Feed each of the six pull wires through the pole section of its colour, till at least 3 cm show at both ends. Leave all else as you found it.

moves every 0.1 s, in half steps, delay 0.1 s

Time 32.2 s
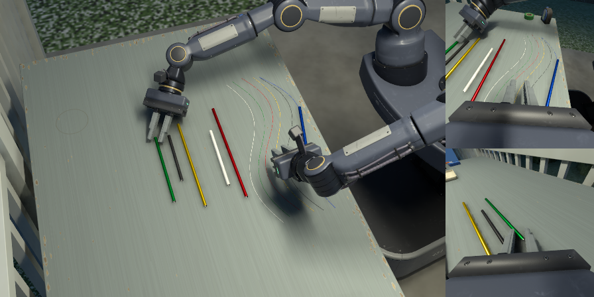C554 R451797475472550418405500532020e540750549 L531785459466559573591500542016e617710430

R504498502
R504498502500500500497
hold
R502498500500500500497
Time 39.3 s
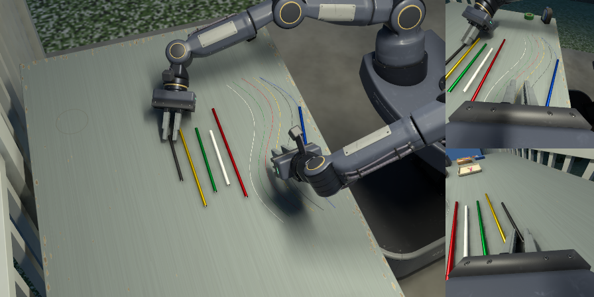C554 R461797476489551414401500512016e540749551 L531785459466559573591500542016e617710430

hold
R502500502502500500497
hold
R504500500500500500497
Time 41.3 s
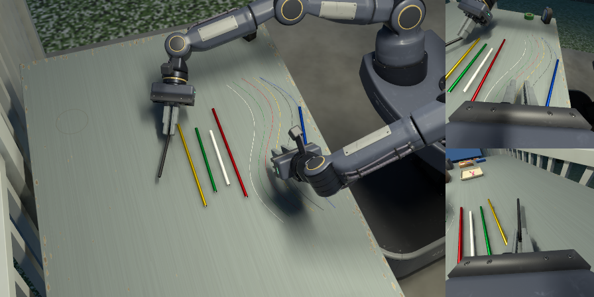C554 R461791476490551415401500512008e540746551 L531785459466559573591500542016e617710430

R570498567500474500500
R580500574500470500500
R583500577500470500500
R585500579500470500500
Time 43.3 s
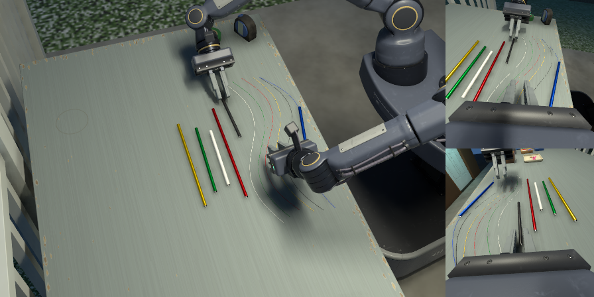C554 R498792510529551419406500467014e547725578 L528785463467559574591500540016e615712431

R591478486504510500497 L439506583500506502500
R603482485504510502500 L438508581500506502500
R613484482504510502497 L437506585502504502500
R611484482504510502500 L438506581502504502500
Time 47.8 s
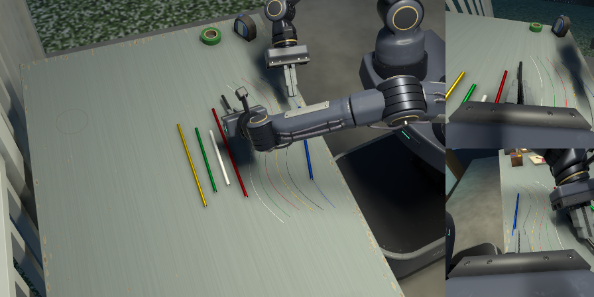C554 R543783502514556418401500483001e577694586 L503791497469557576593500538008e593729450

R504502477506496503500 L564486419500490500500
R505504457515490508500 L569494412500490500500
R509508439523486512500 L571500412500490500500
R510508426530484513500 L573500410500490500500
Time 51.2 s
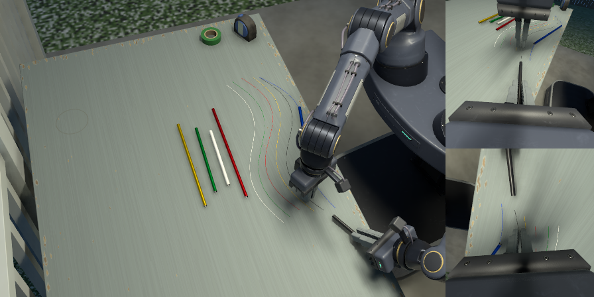C554 R549796431500600500427500432005e584723500 L574795405444556561573500568008e646709412

R500498504500500500509
hold
hold
R502498502
hold
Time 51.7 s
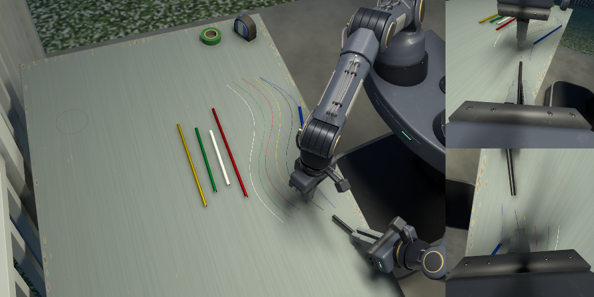C554 R549796431500600500427500432001e584723500 L574795405444556561573500568008e646708412

hold
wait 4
R501498506
hold
hold
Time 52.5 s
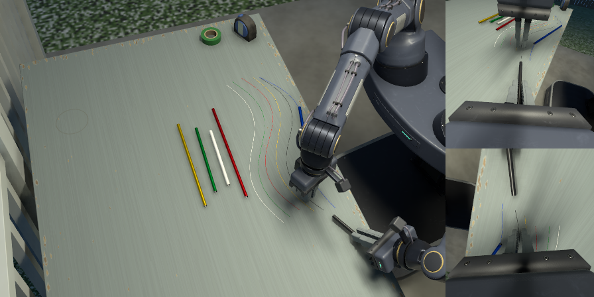C554 R549796431500600500427500432008e584723500 L574795405444556561573500568008e646708412

hold
R502506504500498500500
R504512504500494500500
R504516504
R502512504
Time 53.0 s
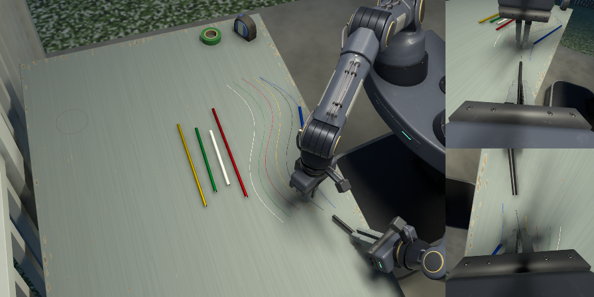C554 R549798431500600500428500431008e584723500 L574795405444556561573500568008e646709412

R502508504
hold
hold
R502502502500500500497
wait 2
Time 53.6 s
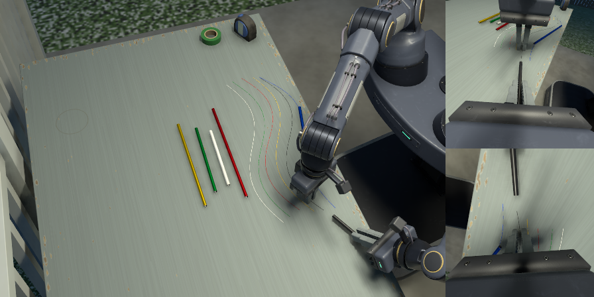C554 R549799431500600500428500430008e584723500 L574795405444556561573500568008e646709412

hold
hold
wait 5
R502496504 L497500510500498500500
R502490504 L494502517
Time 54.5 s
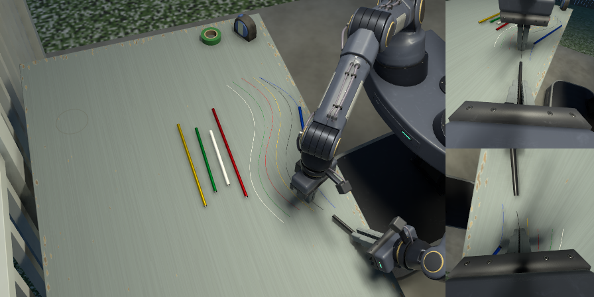C554 R549799431500600500429500430001e584723500 L574795405444556561573500568008e646709412

R504484504 L494502521500496500500
R504484502 L494502517
R504490504 L497500512
L499500506
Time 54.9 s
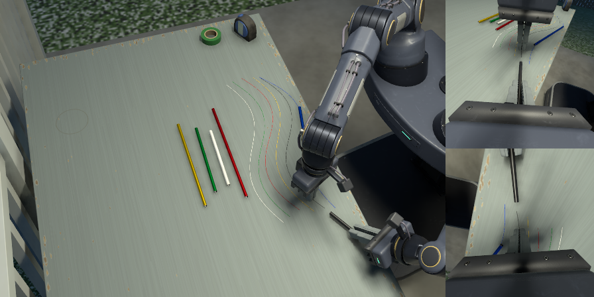C554 R550797431500600500428500430001e584722501 L573795408443556559572500570008e647708413

R502498502
hold
L500498504
L497498508
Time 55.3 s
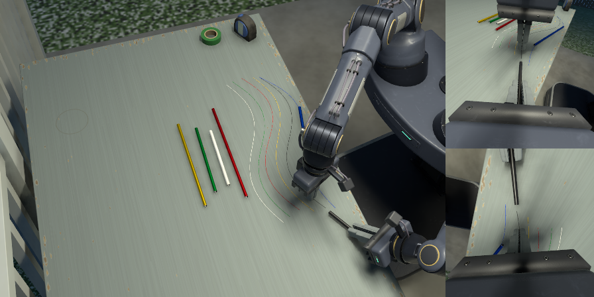C554 R550797431500600500428500430001e584722501 L572796409443556559572500570008e646708413

R500498504 L494498515
L492498515
L489498513
L489500513
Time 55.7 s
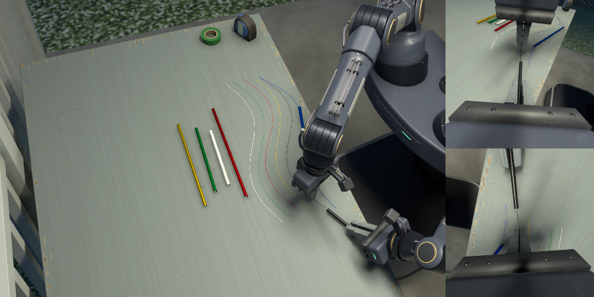C554 R550797431500600500428500430001e584722501 L571796410443556559572500570008e646707414

R500498502500500500507 L488500515
L482498520
L477496525
L477498525
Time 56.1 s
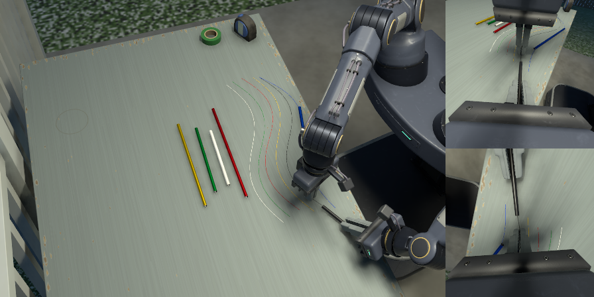C554 R550797431500600500428500430007e584722501 L568796413443556560572500569008e645707414

L480498522
L488498515
hold
hold
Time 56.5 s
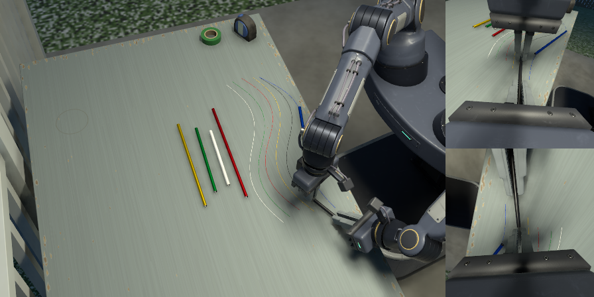C554 R550797431500600500428500430007e584722501 L564796417443557559572500570008e643707415

hold
R499490506
R493480513498500500500
R487476528494504497500
R485480544489508493500
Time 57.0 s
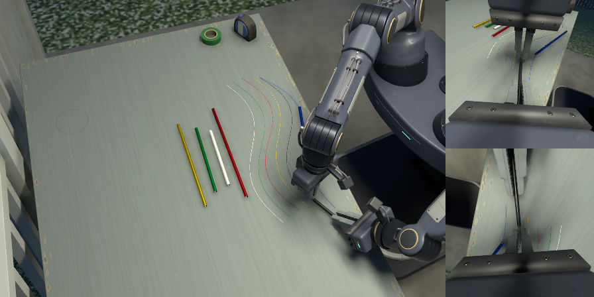C554 R549795432500600500429500430007e584720502 L564796417443556559572500570008e643707415

R487486562481512490500 L497498508498498500500
R494494575472516487500e468426598 L493498513498494500500
R499498581470520485500e468432608 L492496517500494500500
R499498581470520485497 L494498517500494500500
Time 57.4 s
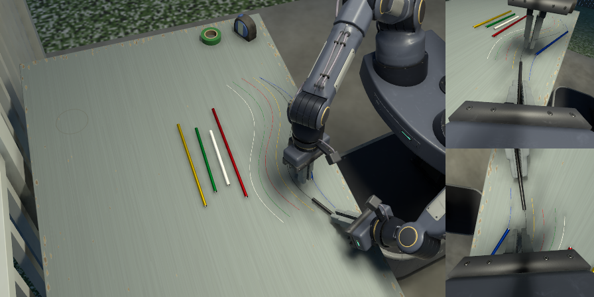C554 R547792444506599487423496436007e580707516 L563796418442557558571500571008e643706416

R498498577470520485500 L494500515
R497498581470520485500 L494498515500496500500
R497496581470520485500 L495498511500496500500
R497496579470520485500
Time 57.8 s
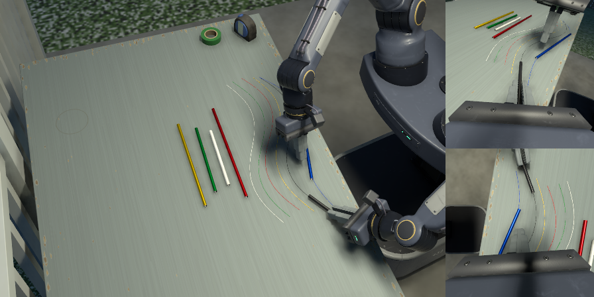C554 R546792460512593464414492450000e574698539 L562796421440557556568500573008e643705417

R497496581468520483500
R495496579470518483500
R495496579470518485500
R495496579470518485500
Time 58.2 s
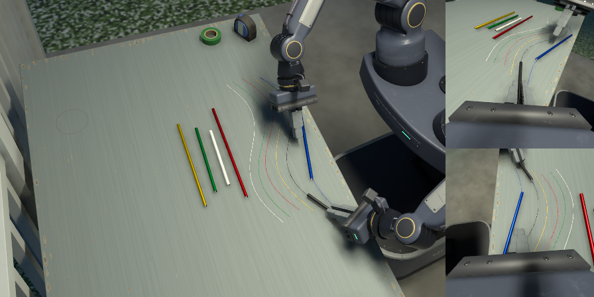C554 R545792476515581443407493464000e570696561 L561796422439557556567500574008e643705417

R495496581470520485500
R495496579470520485500
R494498573472516487500
R495504567477512488500
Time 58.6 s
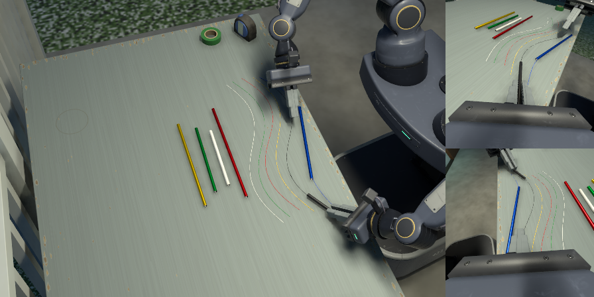C554 R544791490514567427403496478000e570698582 L561796422439557556567500574008e643705417

R496514555487508493500
R499522542e493518531
R502516522e494514517
R501508510e497508506
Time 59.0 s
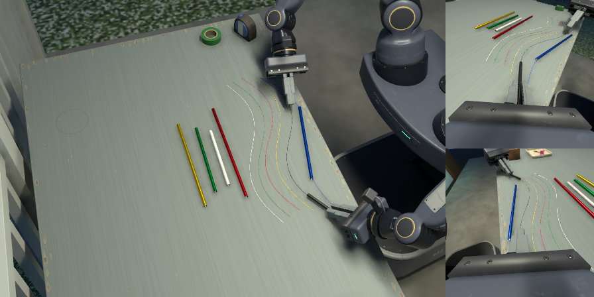C554 R543793504511556418401500486000e570702592 L561796422439557556567500574008e643705417

Re498502498
hold
hold
hold
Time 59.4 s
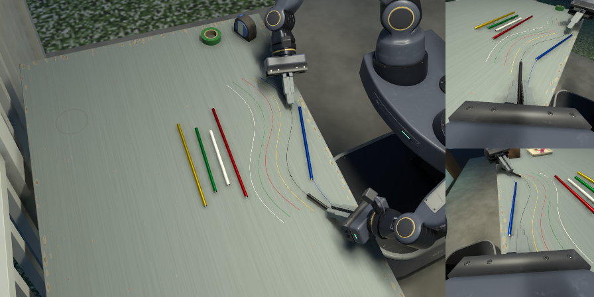C554 R543794505512556418401500486000e570703593 L561796422439557556567500574008e643705417

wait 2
R502500500 L502500500
hold
R502498500
hold
R502504500
R502516502
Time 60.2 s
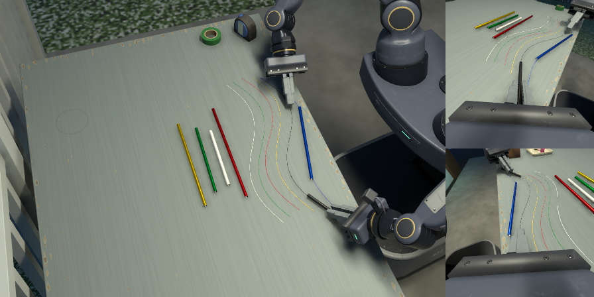C554 R543794505512556418401500486000e570703593 L561796422439557556567500574008e643705417

R502520502 L491496511498502498500
L475492531493508495500
L461488549493516493500
L454490557493526495500
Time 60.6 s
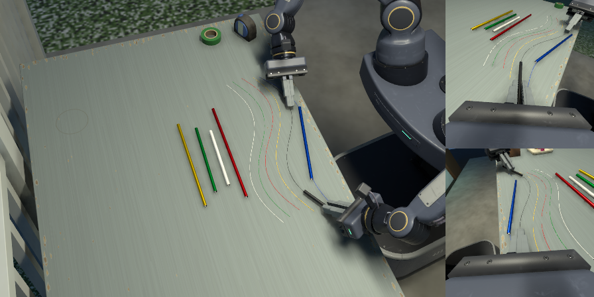C554 R543797505512556418401500486000e568704593 L558795425443560556570500571008e641704418

L456492553496532496500
L462496540498536498500
L469498530500538500500
L475498527500538500500
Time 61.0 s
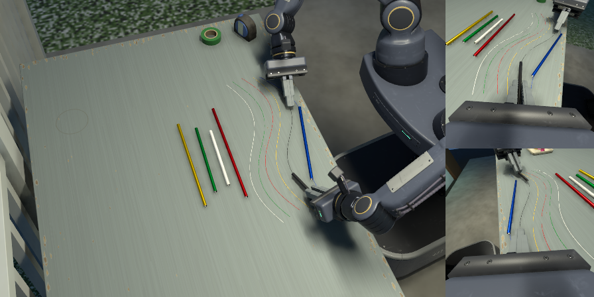C554 R543797505512556418401500486000e568705593 L549794435458562566585500553008e631707421

L477498527500538500500
L479498526500538500500
L479500524500538502500
L479498526502536502500
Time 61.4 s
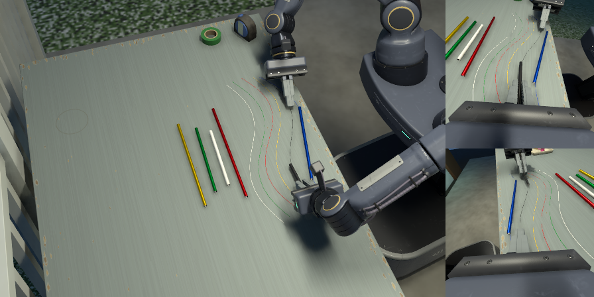C554 R543797505512556418401500486000e568705593 L544794440478562575596500528008e620715422

L479500530504536500500
L480500536504538500500
L485502546504536502500
L490502559506534501500
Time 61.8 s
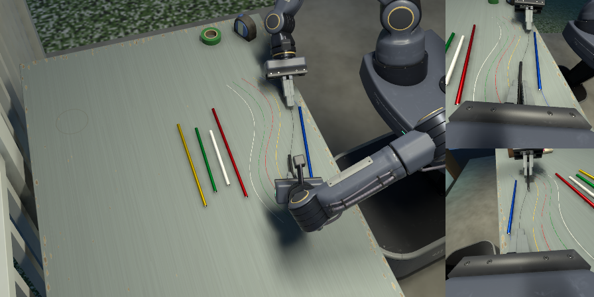C554 R543797505512556418401500486000e568705593 L540794447499561580600500501008e609726425

L500504576508526499500
L512502595506514499500
L523500600504498500500
L527498598502486502500
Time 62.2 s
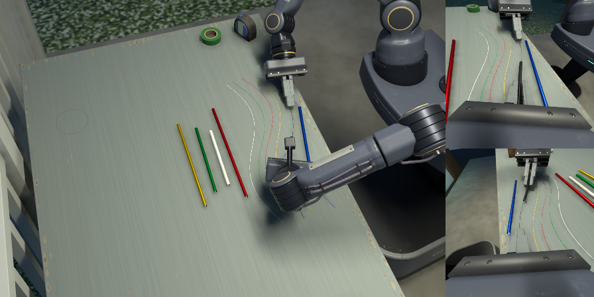C554 R543797505512556418401500486000e568705593 L540795464511557581599500486008e603729430

L523500582500480500500
L517500561500482500500
L509504543500488500500
L505510530500492500500
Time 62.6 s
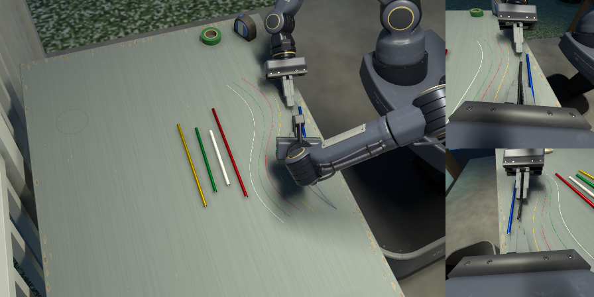C554 R543797505512556418401500486000e568705593 L544796479502557582600500498008e608718433

L504508522500494500504
L503504510
hold
hold
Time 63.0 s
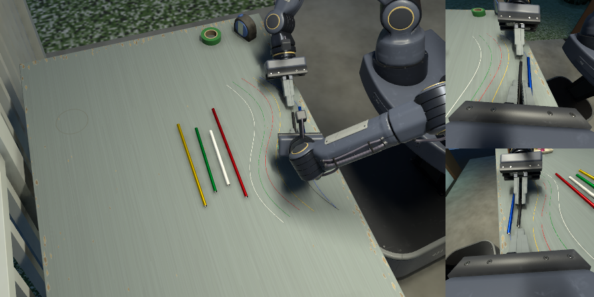C554 R543797505512556418401500486000e568705593 L545797483499557582600500502008e608717434

hold
hold
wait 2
R498486498502500500521 L500476500
R489470495 L497452494498498500504
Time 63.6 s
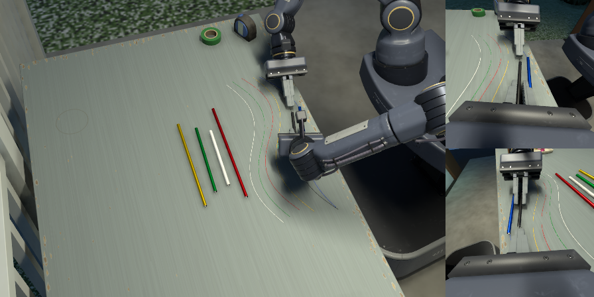C554 R543797505512556418401500486000e568705593 L545797483499556583600500501011e608717434

R466468482500500500500 L487448477498490502500
R438480467498502500500 L479464456498478500500
R415490455498504500500 L469478441500470500500
R406492450 L467486437500468500500
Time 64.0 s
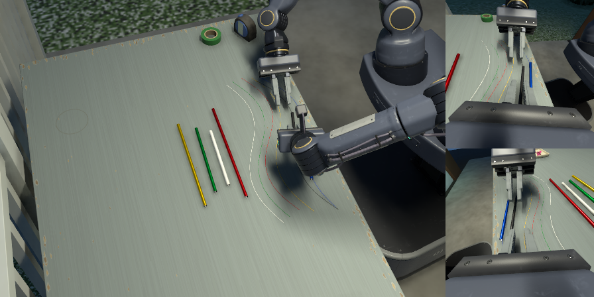C554 R536792501512556418401500486021e567704590 L542788479492558581600500509015e612712434

R402492450498504500500 L467488433498468500500
R400492449 L467488433498468500500
R402492450498504500500 L470488443498472500500
R400490449498504502500 L477492452498476500500
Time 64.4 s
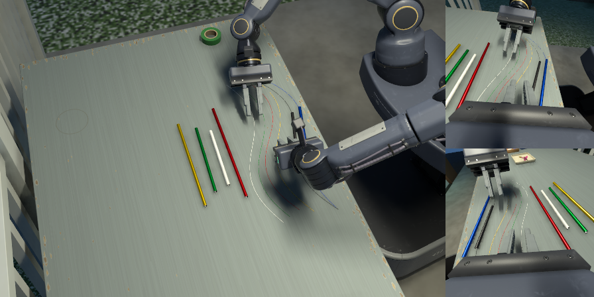C554 R515791491510555417401500488021e557711580 L535786465475558577595500531015e616711431

R402490448498506502500 L489496473
R402492448 L497498490500496500500
R400492449498504500500
R402492450498504500500
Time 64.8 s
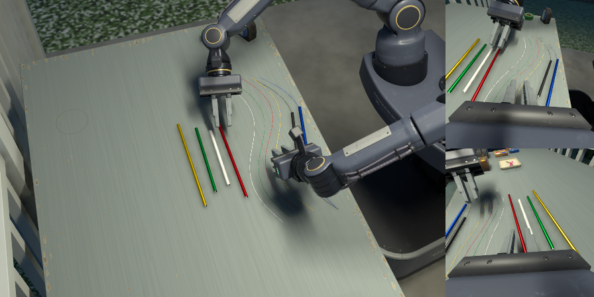C554 R494789480508554416400500491021e548721568 L531785458467559574591500541015e617710430

R415494457498504500500
R432496465498504500500
R449504475498504502500
R470520485
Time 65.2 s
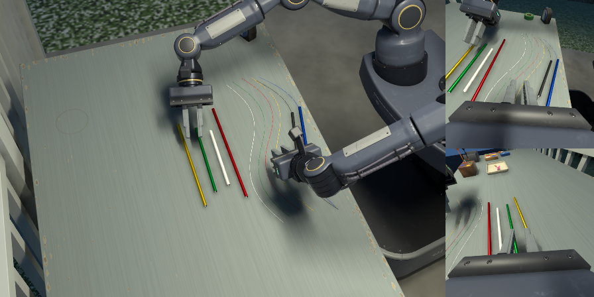C554 R476789471507554416400501492021e542738553 L531785459466559574591500541015e617710430

R489526495
R498518500
hold
hold
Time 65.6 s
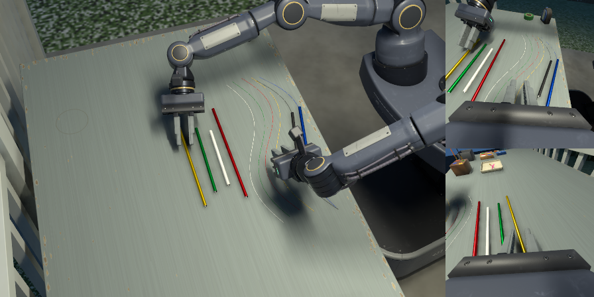C554 R472793469506553416400500493021e541747548 L531785459467559574591500541015e617710430

hold
R502498500
R502502500
R502510502500498500500
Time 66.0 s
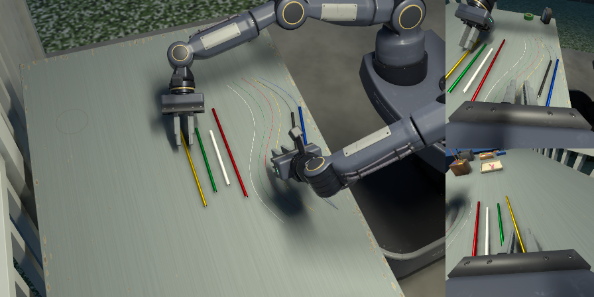C554 R472793469505553415400500494021e541747548 L531785459467559574591500541015e617710430

R503518506
R504520504
R504516502
hold
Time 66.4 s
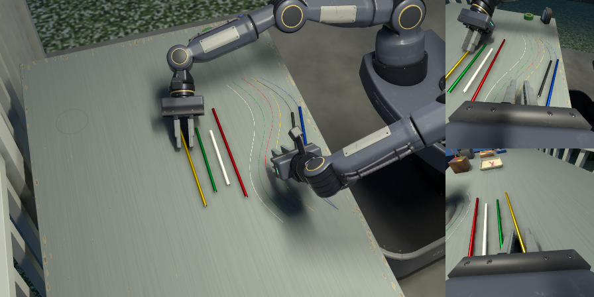C554 R472796469506553416400500493021e540750548 L531785459467559574591500541015e617710430

hold
R502500502500500500497
hold
hold
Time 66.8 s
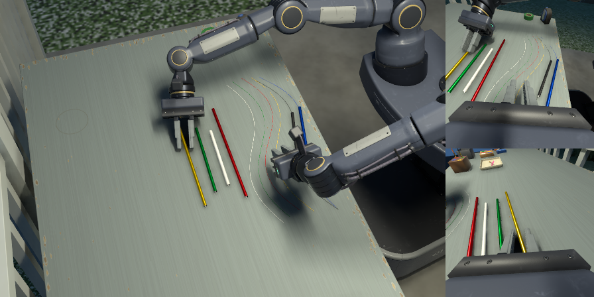C554 R472797469506553415400500493020e540751547 L531785459467559574591500541015e617710430

R504500502502500500497
hold
R504500500500500500497
hold
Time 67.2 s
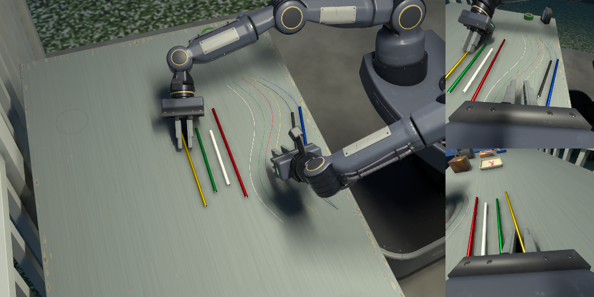C554 R472797469506553415400500493013e540751547 L531785459467559574591500541015e617710430

R504500500500500500497
hold
R504500502500500500497
hold
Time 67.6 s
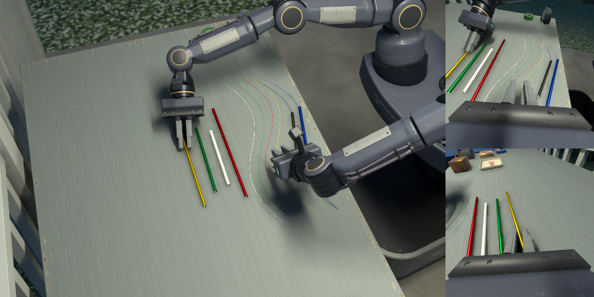C554 R472797469506553415400500493010e540751547 L531785459467559574591500541015e617710430

hold
hold
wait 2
R502490500
R502476500
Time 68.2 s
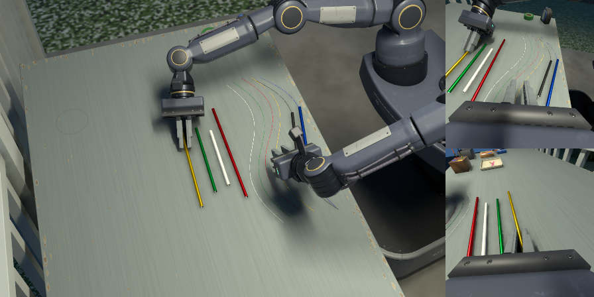C554 R472797469506553415400500493009e540751548 L531785459467559574591500541015e617710430

R504466500
R504468502
R504480502
hold
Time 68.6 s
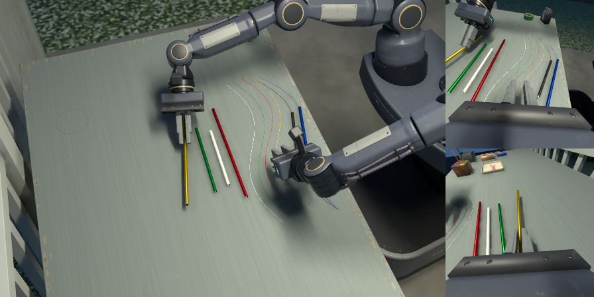C554 R472792469506553415400500493008e540748548 L531785459467559574591500541015e617710430

R504496500
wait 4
R504496502
hold
hold
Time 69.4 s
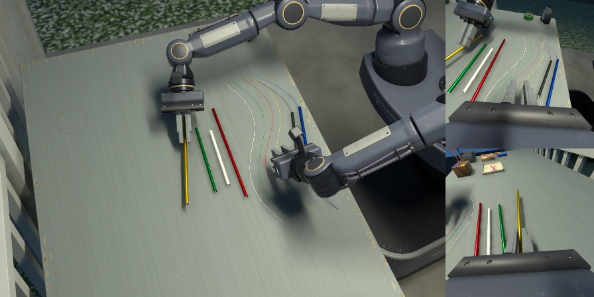C554 R472791469506553415400500493008e541747548 L531785459467559574591500541015e617710430

hold
R515500525500496500500
R528500549500490500500
R536498573500488500500
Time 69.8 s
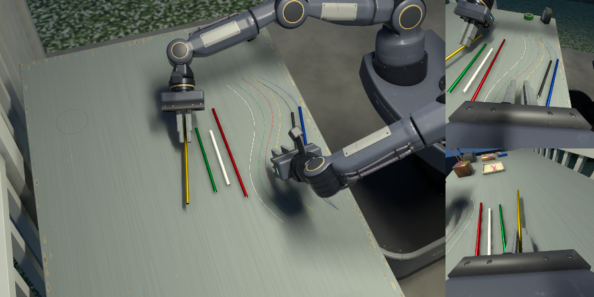C554 R473791470507553415400500492008e541746549 L531785458467559574591500541015e617710430

R543498580500486500500
R544498586500486500500
R544500586500484500500
R544502588502484500500
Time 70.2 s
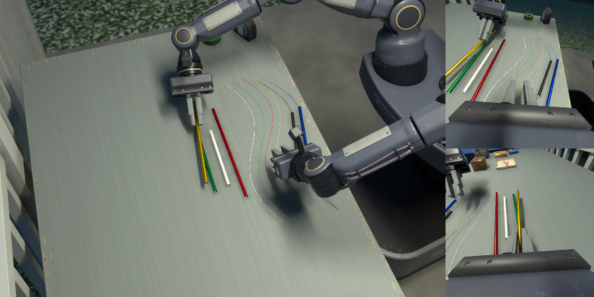C554 R481791486514553416401500483008e542736563 L531785459467559574591500541015e617710430

R543500584502484500500
R544500588500484500500
R543502582500484500500
R533510565500488500500
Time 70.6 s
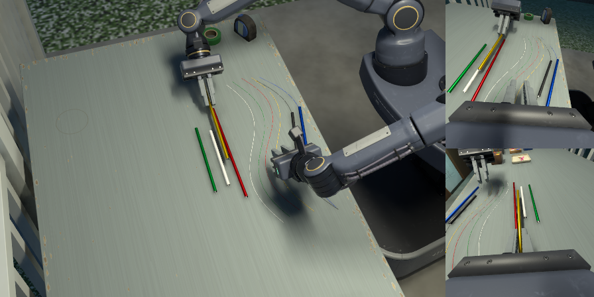C554 R489791504523553418404500472008e545730574 L531785459467559574591500541015e617710430

R523516542500492500500
R512522519
R507524505500498500506 L500498504
R502516500 L488500521
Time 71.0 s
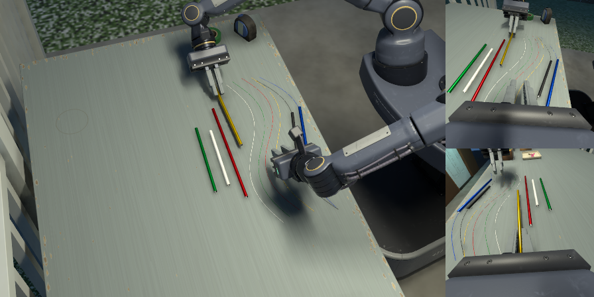C554 R494795513528553420406500467008e546729580 L531785459467559574591500541015e617710430

R502500500 L473502545502502502500
R502476500 L457502569
R508456497502500500497 L449504582502504502500
R529454493502504500497 L445504588502504502500
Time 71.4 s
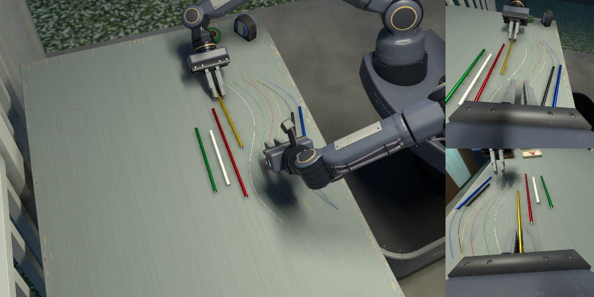C554 R494795513528553420406500466014e546730580 L526785467467558575591500540015e613712433

R555466486500508500500 L443504589504504502500
R580476481500512500500 L443502589
R596480475502514502497 L445504588504502502500
R604482475502516502500 L445504588504502502500
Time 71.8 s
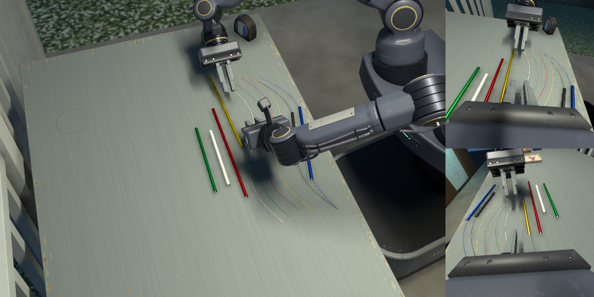C554 R504788511524553419404500471011e553717583 L514787485469556577593500538015e603719441

R602484475502516500500e561440524 L443504587504504502500
R598484475502514500500 L443504587502504504500
R594486476502512500497 L445504588502502504500
R574488482502510500500 L448504580502502502500
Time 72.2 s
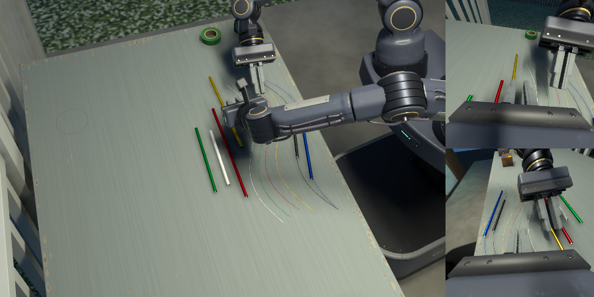C554 R524785505514555417402500483005e567703588 L501788504471554579594499535015e592729453

R555492486500508500500 L454508571504502502500
R527494493 L473522543
L490528519
L498518502
